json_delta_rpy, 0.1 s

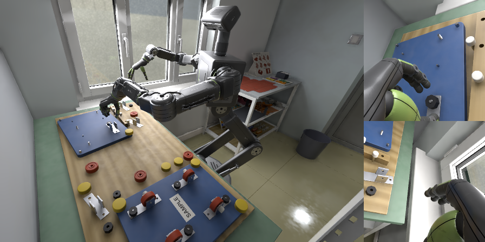R 480 -337 175, -1 0 -100, 99 16 -1, 96, tips 15 -12 123, 21 106 124, 4 106 125, -13 107 122, -28 104 102. L 599 47 88, 1 1 -100, -92 38 -1, 42, tips 15 -19 124, 23 -75 125, 6 -76 125, -10 -40 65, -22 -39 59. Base. Camera 364 882 565, -16 -84 -52, -99 14 8

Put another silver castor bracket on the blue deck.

{"left": {"position": {"x": -4.9, "y": -1.0, "z": 0.2}, "rotation": {"roll": -0.1, "pitch": 0.1, "yaw": -3.9}}}
